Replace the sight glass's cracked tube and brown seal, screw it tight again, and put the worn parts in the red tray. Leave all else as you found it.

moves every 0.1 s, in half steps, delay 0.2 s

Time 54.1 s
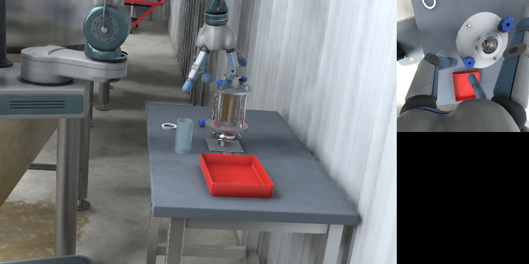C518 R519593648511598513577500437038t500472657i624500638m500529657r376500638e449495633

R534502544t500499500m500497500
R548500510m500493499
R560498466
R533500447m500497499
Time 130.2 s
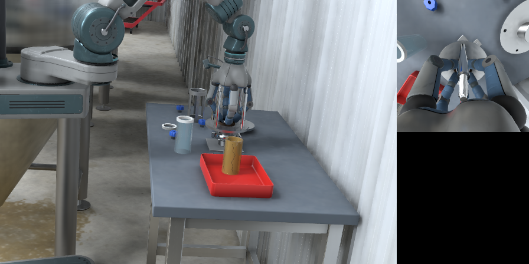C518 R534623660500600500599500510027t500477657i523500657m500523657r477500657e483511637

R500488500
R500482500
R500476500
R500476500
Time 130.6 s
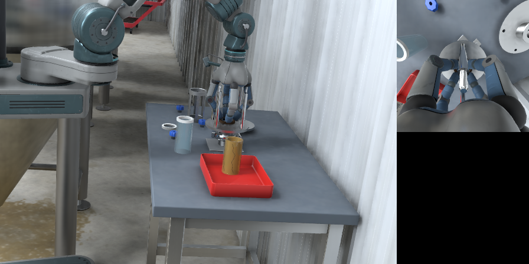C518 R534620660500600501599500510027t500477657i523500657m500523657r477500658e482510637

R500478500498500500500
R500486500
hold
hold
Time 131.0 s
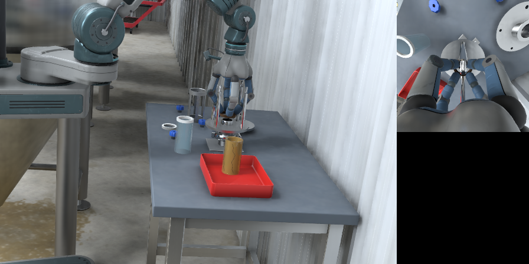C518 R534616660500600500599500510027t500477657i523500657m500523657r477500658e480508636

hold
R502486500
R502472500
R500450500
R498434500
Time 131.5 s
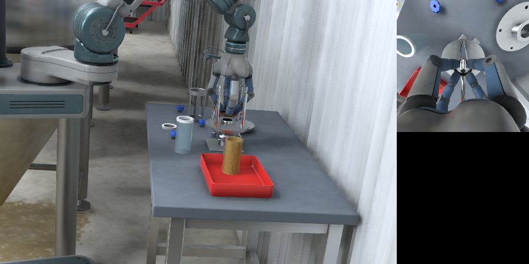C518 R534614660500600500599500510027t500477657i523500657m500523657r477500658e479507636

R500420500
R500414500
R500422500500502500500
R499436496500504500500
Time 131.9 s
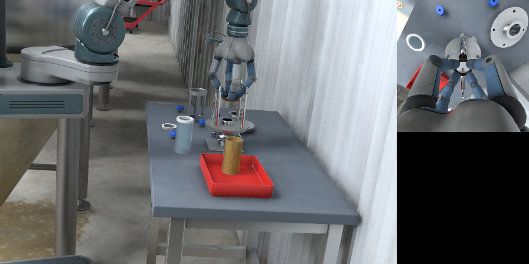C518 R534600660500600500599500510027t500477657i523500657m500523657r477500658e473503634

R503454477500508500500
R504468453500512502500
R504484425500518502500
R506496406500522500500
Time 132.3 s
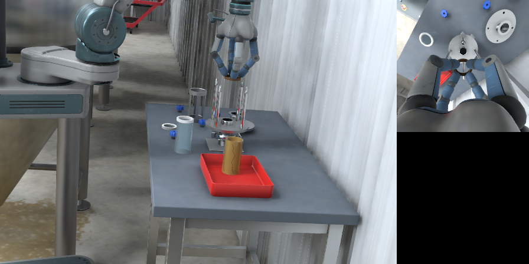C518 R534587657500600500600500506027t500477657i523500657m500523657r477500658e469501631

R506508394500526500500e492502453
R507516388498526500500e498506452
R505526388498526500500
R506534392500526500500
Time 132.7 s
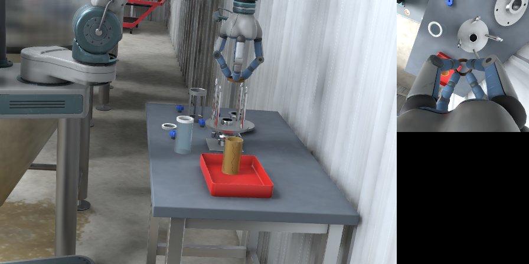C518 R535587637500600500599500489027t500477657i523500657m500523657r477500658e468501621

R507544396500528500500
R507550398500528500500
R506560404500526500500
R506568410500526498500
